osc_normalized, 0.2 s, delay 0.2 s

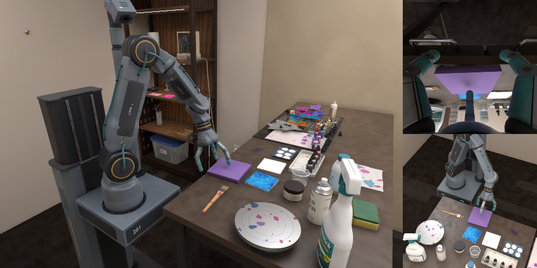R 268 324 21, 34 0 -94, 47 87 17, 120, tips 0 -69 147, 59 34 147, -59 34 147. Camera 770 -468 545, -54 75 -39, 82 58 -2

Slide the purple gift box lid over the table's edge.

[-0.002, 0.005, -0.035, 0.000, 0.000, 0.000, -0.69, 0.000, 0.000, 0.000, 0.000, 0.000, 0.000, 0.000, 0.000, 0.000]
